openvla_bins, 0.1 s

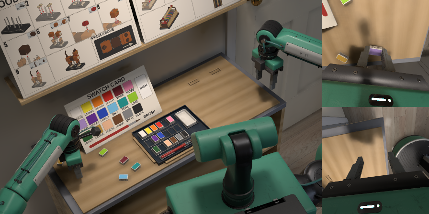R 376 -93 1793, 8 72 69, 55 55 -64, 60. L -275 212 1659, 8 72 69, 28 65 -71, 29. Base. Camera 1331, -8 -71 -70

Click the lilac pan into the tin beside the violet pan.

128 128 128 128 128 128 139 143 120 132 128 125 125 41 128 128 128
